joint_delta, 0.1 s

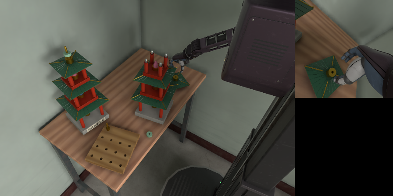R joints -7 49 -24 81 17 -28 47, 378 -387 897, -1 0 -100, 97 -24 -1, 50, tips 12 8 104, 20 71 105, 5 71 105, -8 34 56, -18 33 50. Torso joints 929. Base. Camera 96 543 1703, 30 -60 -74, -90 -44 0

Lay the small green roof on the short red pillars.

R523446506409472531500499t500501500i500500500l500500500 B500500500
